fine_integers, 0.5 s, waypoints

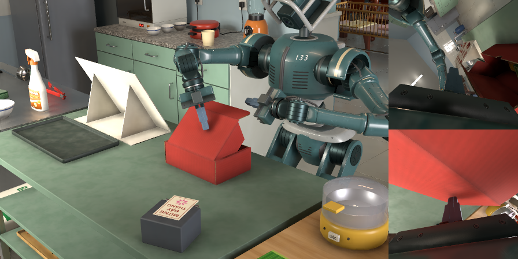R 555 12 155, 4 41 -91, -77 60 24, 0. L 395 59 209, -9 -99 -9, 73 0 -69, 0. Base. Camera 1693 1220 777, -63 -69 -36, -73 68 -3
55544,1151,15538,-12101,26202,5326,0,39510,5913,20894,8749,18185,-17333,0,0,0,0

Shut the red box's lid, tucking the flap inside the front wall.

55397,1286,15338,-12004,26243,5293,0,41629,5997,17894,9518,17018,-16288,0,-11,-16,1
